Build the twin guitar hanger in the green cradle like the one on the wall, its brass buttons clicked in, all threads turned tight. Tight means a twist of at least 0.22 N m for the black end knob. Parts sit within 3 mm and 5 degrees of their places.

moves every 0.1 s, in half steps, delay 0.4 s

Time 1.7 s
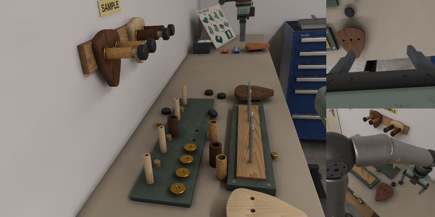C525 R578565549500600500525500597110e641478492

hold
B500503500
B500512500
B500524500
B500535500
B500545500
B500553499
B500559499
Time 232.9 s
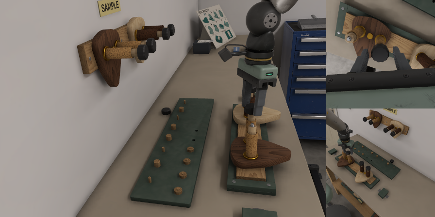C525 R550585416494600497460500592051e620466427

R500500500504406498500
R500500500504408498500
R500500500504414500500
R500500500504420500500e495516538
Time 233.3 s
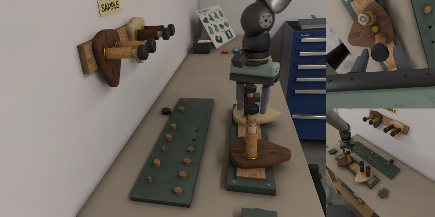C525 R550585416498600497410500543051e618469435

R500502500502438500500
R500502502502460502500
R502500500502480500500
R500500498500494500500
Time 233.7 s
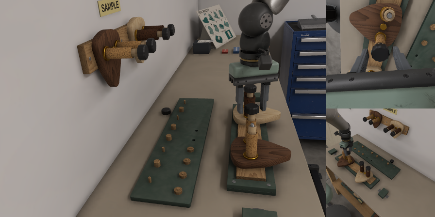C525 R550585416500600499402500478051e616472443

R498500500
hold
R502500500500504500479
R500500500500522500500
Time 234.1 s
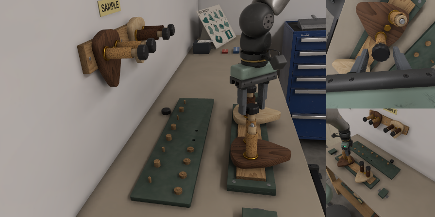C525 R550585416500600500409500459051e616473445

R500500500500546500500
R500500500500576500500
R500500500500600500500
R500500500500610500491
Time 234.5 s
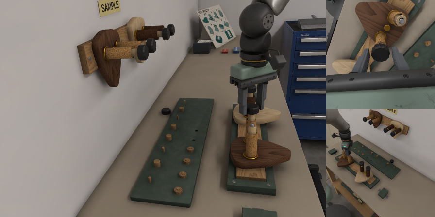C525 R550585416500600500406500466037e616472444

R498500500500612500500
R498500500500612500500e498492470
R498500500500614500500
R498500500500612500500
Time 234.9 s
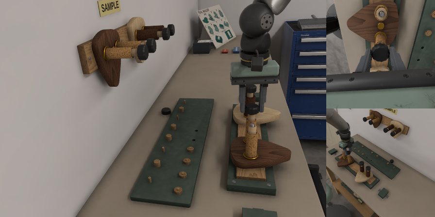C525 R550585416500600500406500535037e617469434

R498500500500612500500
R498500502500612500500
R498500502500612500500
R498500502500612500500
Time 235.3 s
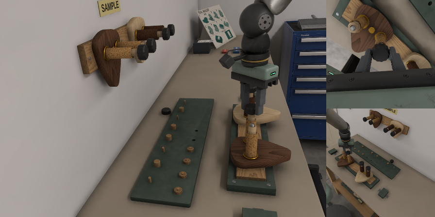C525 R550586416500600500466500594037e617467427

R498500502500614500500
R498502502500612500500
R498502504500612500500
R498500504500612500500e500500496
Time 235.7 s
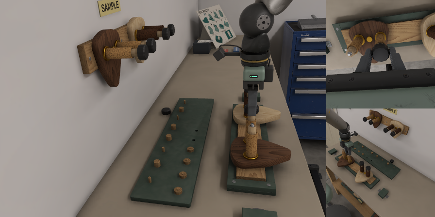C525 R550586416500600500549500587037e617467423

R498500504500614500500
R500500504500614500500
R500500504502612500500
R500500504502612500500
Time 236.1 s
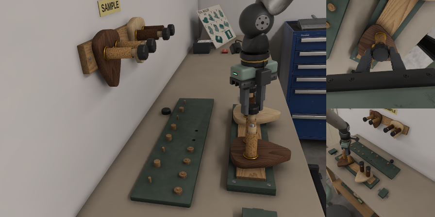C525 R550586415500600500598500519037e617466420

R500500504500608500500
R500500504500590500500
R502500504502566500500
R502500504500536500500
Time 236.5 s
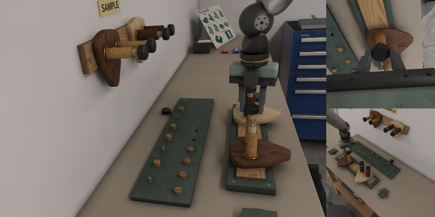C525 R550586415500600500578500437037e617466418

hold
hold
R502500502502478498510
R502500502502452498500
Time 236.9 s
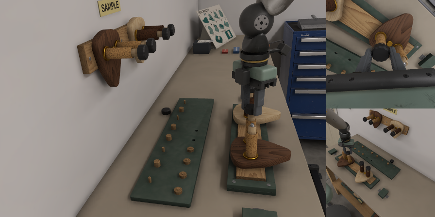C525 R549586416500600500539500408037e617466416

R500502502500422500500
R500502500500398500500
R500500500500386500500e500500516
R500500500500384500500
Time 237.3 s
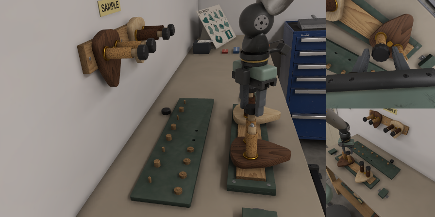C525 R550586416500600500552500414047e617466417

R500500502500386500500
R500500498500386500500
R500500500500386500500
R500500500500386500500
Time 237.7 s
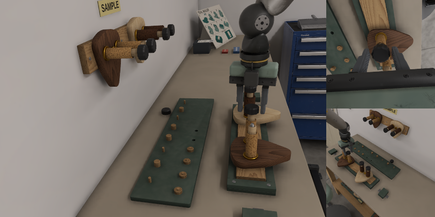C525 R550586416500600500598500480047e616466419

R500500500500384498500
R500500500500384498500e500504522
R500500500500386500500
R502500500500386500500
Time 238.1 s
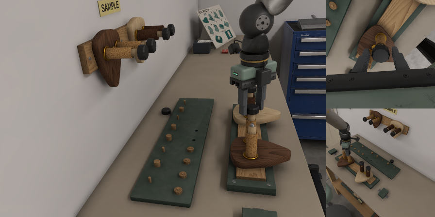C525 R550586416499600500578500562047e617466421

R500500498500384500500
R500500500500386500500e500504526
R500500502500386500500
R500500502500386500500
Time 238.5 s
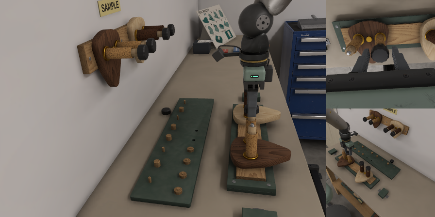C525 R550586416500600500501500600047e617467425

R500500500500386500500
R500500500500386500500e499512542
R500500500500386500500
R500500500500386500500
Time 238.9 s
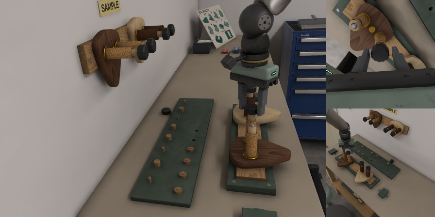C525 R550586416500600500431500573047e617468430

R500500498500386500500
R500502500500386500500e495530568
R500502502500386500500
R500500500500386500500
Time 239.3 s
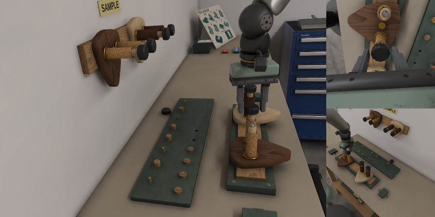C525 R550586416500600500402500482047e616471441

R500500498500386500500
R500500500498392500500
R500500500500410500500
R500500500500438500484
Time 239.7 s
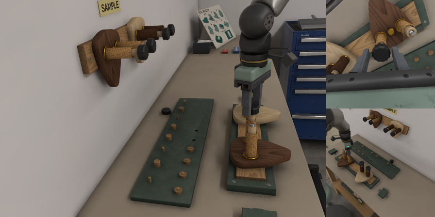C525 R550586416500600500451500413047e615479456

R500500498500486500500
R500500502500534500500
R500500502500576500500
R500502502500604500500
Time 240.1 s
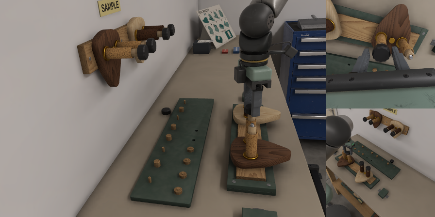C525 R550586416500600500513500401047e613486466

R500502502500616500490
R500502502500618500500
R500502502500618500500
R500502502500618500500
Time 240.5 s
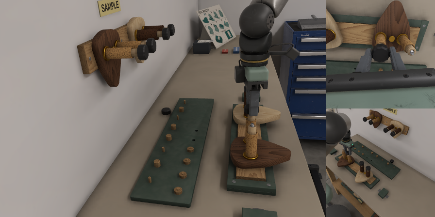C525 R550586416500600500469500405037e614481460

R500502502500618500500
R500502502500618500500
R500502502500618500500
R500502502500618500500e499488460
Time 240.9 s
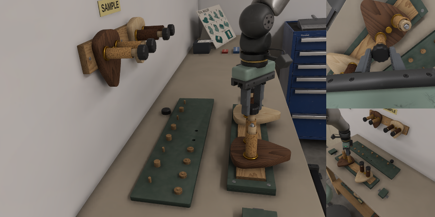C525 R550586416500600500407500464037e616473444

R500502502500618500500
R500502502500616500500
R500502502500616498500
R500502502500616498500
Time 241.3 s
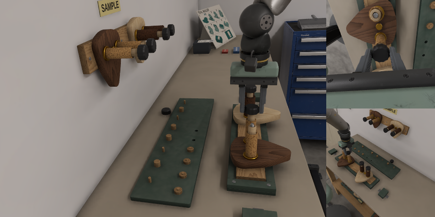C525 R550586416500600500413500550037e617469433

R500502502500616500500
R500502502500616500500
R500502502500616500500
R500502502500616500500e500500492
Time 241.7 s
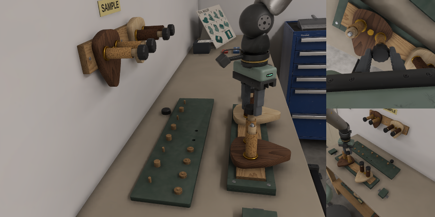C525 R550586416500600500483500599037e616467426

R500502502500614500500
R500502502500614500500
R500502502500614500500
R500502502500616500500
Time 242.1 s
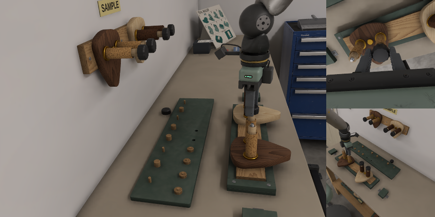C525 R550586416500600500566500575037e616467422

R500502502500616500500
R500502502500616500500
R500502502500616500500
R500502502500610500500
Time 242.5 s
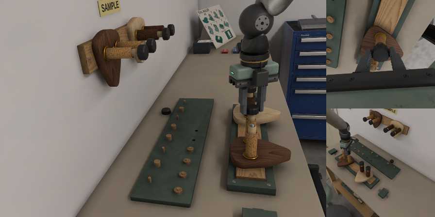C525 R550586416500600500600500498037e616466419

R500502502500592500500
R500502502500566500500
R500502502500536500500
hold
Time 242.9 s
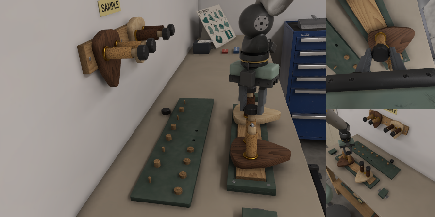C525 R550586416500600500563500422037e616466417

hold
R500502502500478500510
R500502502500452500500
R500500502500422500500e500500514
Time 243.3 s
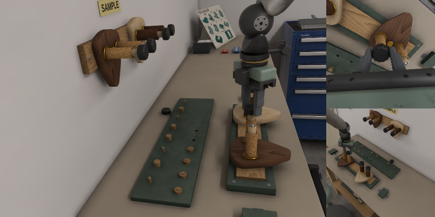C525 R550586416500600500536500407037e616466416

R498500500500398500500
R500500500500388500500
R500500498500386500500
R500498500500384500500
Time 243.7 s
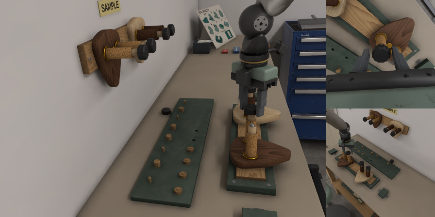C525 R550586416500600500565500424047e616466418

R500500500500384500500
R500500500500386500500
R500500500500386500500
R500500500500386500500e500504520
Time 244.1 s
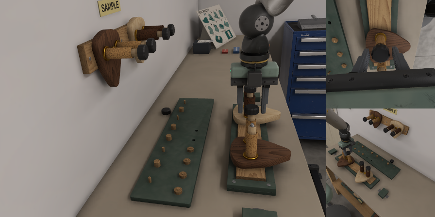C525 R550586416500600500599500490047e616466419

R500500500500386500500
R500500500500386500500
R500500500500386500500
R500500500500386498500
